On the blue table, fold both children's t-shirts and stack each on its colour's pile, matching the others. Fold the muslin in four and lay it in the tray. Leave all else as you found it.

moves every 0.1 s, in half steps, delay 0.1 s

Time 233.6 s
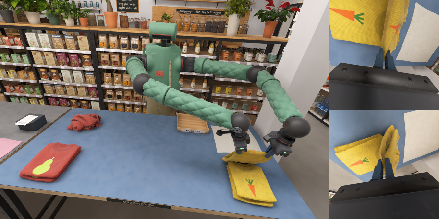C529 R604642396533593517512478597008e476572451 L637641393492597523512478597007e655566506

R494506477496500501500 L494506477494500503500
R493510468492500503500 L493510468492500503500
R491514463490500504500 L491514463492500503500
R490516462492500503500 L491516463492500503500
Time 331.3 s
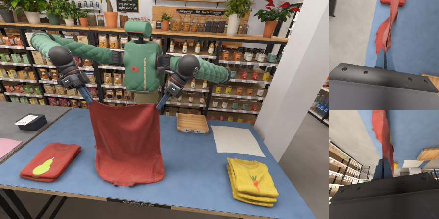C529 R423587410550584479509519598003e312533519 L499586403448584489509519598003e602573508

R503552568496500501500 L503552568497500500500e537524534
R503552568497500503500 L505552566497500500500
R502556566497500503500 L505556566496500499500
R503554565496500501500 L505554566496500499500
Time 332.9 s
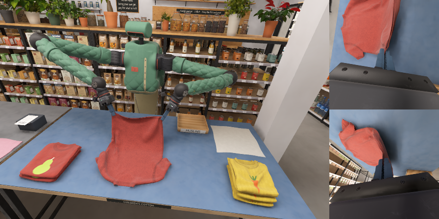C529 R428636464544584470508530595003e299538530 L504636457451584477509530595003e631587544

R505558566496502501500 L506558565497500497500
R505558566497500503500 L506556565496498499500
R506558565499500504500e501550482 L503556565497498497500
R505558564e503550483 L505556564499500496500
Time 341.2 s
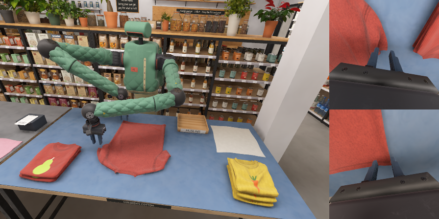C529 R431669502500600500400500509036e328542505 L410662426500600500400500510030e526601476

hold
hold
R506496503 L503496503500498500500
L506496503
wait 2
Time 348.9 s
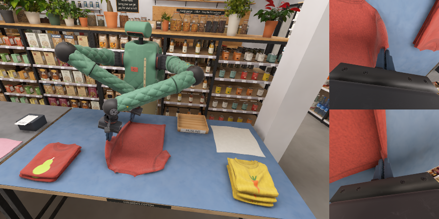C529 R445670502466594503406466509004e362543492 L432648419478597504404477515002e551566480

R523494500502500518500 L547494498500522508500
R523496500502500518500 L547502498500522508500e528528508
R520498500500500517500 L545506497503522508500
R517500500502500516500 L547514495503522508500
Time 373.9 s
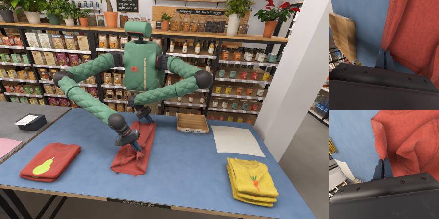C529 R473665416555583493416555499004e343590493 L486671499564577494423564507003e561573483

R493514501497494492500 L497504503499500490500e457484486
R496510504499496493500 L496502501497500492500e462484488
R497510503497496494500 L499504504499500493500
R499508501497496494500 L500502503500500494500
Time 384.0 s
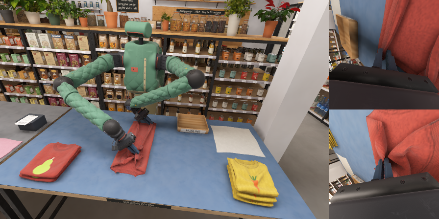C529 R470670416561579495421561493010e339597496 L485674499570571494430571506014e552571480

R507490501 L506492500e501496501
R507490504 L507492501e504496501
hold
hold
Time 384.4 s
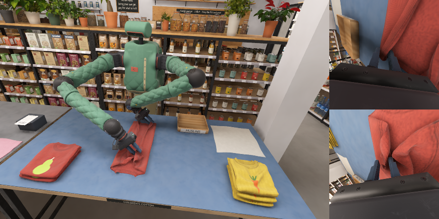C529 R472669417561579495421561493026e340596495 L486673499570571494430571506024e553569480

R499498501500500503500 L497498503500500503500
R496496501500502506500 L494498503500500508500
R492494503501502510500 L492498503500500514500
R486496503502502516500 L487498504502500518500
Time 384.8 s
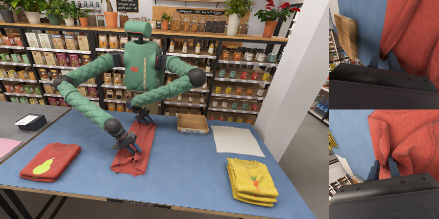C529 R471669416558581495419558494026e341594495 L485673499566575494426566507024e555569481

R482496504503502520500 L482498504502500521500
R477494503504504521500 L477498503503500523500
R475498503504504521500 L477500503503500523500
R475496503503502520500 L473500504502500524500
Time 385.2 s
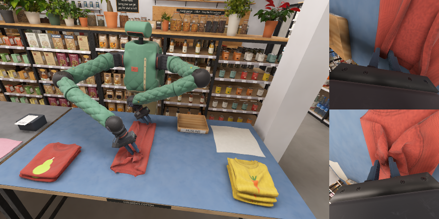C529 R466669417545589496411545498026e343586493 L481673499553585495416553508024e562571483

R472498506503502520500 L472498506502500524500
R470496504503504520500 L470498504502500524500
R466496506503504523500 L468498504502500524500
R463492506503502520500 L463496506503500523500e518512507
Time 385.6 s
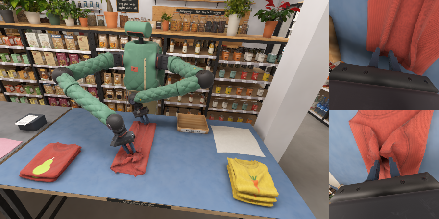C529 R460669417531595497405531501026e345579492 L474673500537593496407537508024e568573486

R466486506503502514500e510484496 L463490506502500518500e509506503
R473474504e506486497 L468480504502500513500
R479456504500500503500 L476458504
R483446503 L482444504
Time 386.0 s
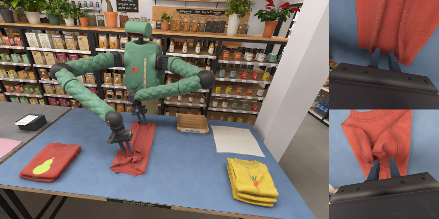C529 R454664418524597498403524502026e344573493 L468669500528596498404528509024e569572486

R489446503 L486446503
R494466506 L493464504
R499482501 L497480503
R500492500
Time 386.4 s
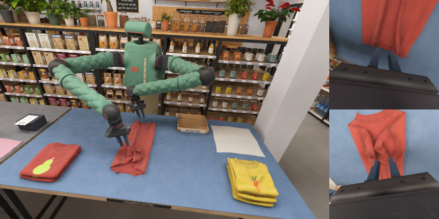C529 R453657418524597498403524502026e342569494 L466661501527596498404528509024e569568486

hold
L499498501
hold
hold
hold
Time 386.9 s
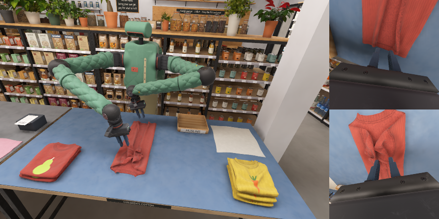C529 R453656418524597498403524502026e342569494 L466661501528596498404528509024e569568486

R497498503
hold
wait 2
R497496503500502500500 L501494499499502501500
R496494501501504501500 L506492497500504503500
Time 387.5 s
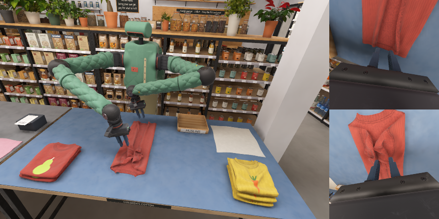C529 R453657418524597498403524502026e341569494 L466661500527596498404528509024e569568486

R492494500504508501500 L513490493501508501500
R489494497506510503500 L520486486503512503500
R484494496507514501500 L525482477503516506500e540488522
R482492496509520503503 L531478471503520506503
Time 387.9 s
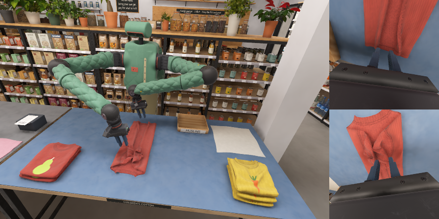C529 R451656417523597499403523508026e342569494 L469659498526597497404526515024e573567489

R477492495511524503500 L535474464504524507500
R476492493513526504500 L538474459504526510505
R477494492514526506500 L539476454504528510500
R479494493514528506500e524502490 L538478450503528508500
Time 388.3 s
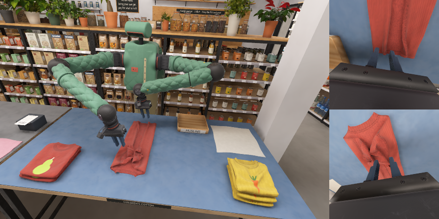C529 R447655416521598503405520525029e342568494 L477654490519598496407519532029e586563496

R479496493513528504500 L532478447503530508500
R480494492513526504503 L528480449506530508503
R482494490513528504500 L524484445506530508500e527504521
R484494490513528504500 L521486445503528508500e520500517
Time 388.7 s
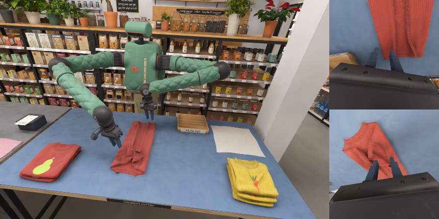C529 R442654413519598510413512548032e344566493 L485650478510599497417510554032e599563506

R486496492514528506500 L517488443503528508500
R489496492514526506500 L512490445504528510503
R490496490513526504500 L505492443504530510500
R490496490513528504503 L501496442503530508500
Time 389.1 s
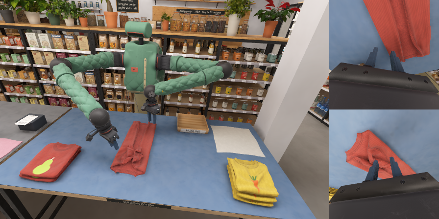C529 R440654411518597516423503564032e346567492 L488648466504600498428504569035e602563508

R493496490510528504500 L497498438501530507500e483512483
R496496490509528503500 L494498435503530506500e473506476
R500498489506530503500 L492502431501530504500
R500500486503530503500 L491506427500530506500
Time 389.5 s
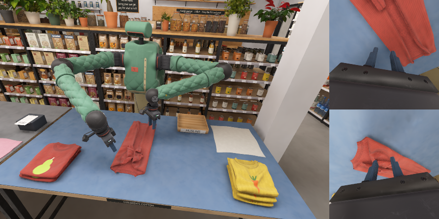C529 R439654408519596520441495580035e349567491 L488649450497600501448497585035e599565505

R501498484500530503500 L491506421499530507500
R501500484499530501500 L491508418500530506500e456520465
R501502484499532501500e523510491 L489510419500530506500e450520462
R498502484499532501500 L488514421500530506500e450530462
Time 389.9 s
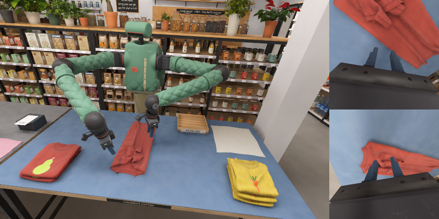C529 R440655404522596516461493592035e350567491 L487651433493600503469495595035e592568500

R501502484500530503500 L488514421500530506500e447530462
R501508484500530503500 L487518419500530506500e437532458
R504508484500530503500 L485518421499530507500e435532458
R501508484499530501500 L485520424499530507500
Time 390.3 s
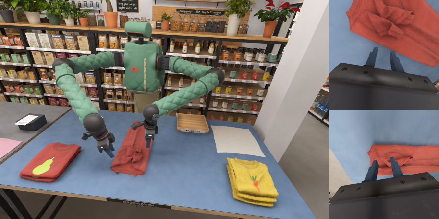C529 R440657400523597511483493598035e352566490 L484655415490599506491493599035e582573493

R503510486499530501500 L485522429499526504500
R503514486499530501500 L485528438499520501500
R504520490500522503500 L483532446499510501500
R503526491499514501500 L483538455
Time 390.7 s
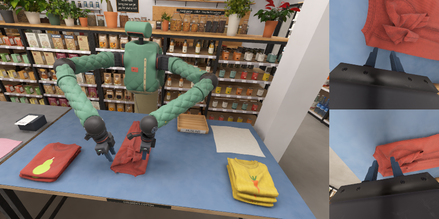C529 R441660396523597506505493600035e354567490 L482661400488599509509492599035e571580487

R506534494 L484536465e438532475
R506538497 L487528473
R503528500500500500500 L490516485
R500520503 L496514493
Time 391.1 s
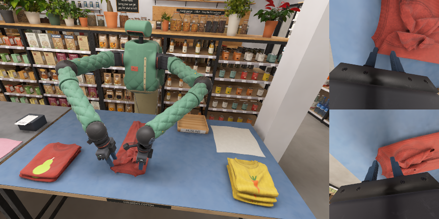C529 R443668395523597505509493599035e357571488 L479669392487599508509493599035e564583484

R500502500
hold
hold
hold
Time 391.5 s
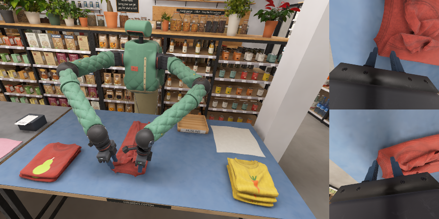C529 R443670395523597505509493599035e357571488 L479670391487599508509493599035e563584484

R497502503 L499500501
R497506503 L499506501
R496510504 L499510501
R496512504 L500512503
